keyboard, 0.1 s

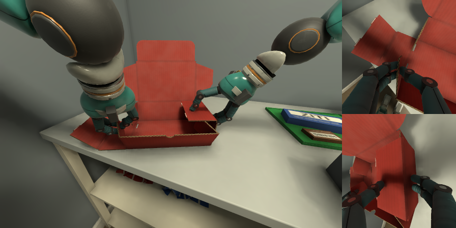R 103 167 317, -53 78 32, 83 55 4, 58, tips 0 -40 146, 12 33 146, -12 36 147. L -139 172 255, -23 84 49, 90 0 43, 0, tips 0 7 144, 12 -6 146, -12 -6 146. Base. Head 0 28. Camera 1065, 0 47 88, 100 0 0

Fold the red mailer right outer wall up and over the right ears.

R> x2 L> d1 f1 w2 k1 e1
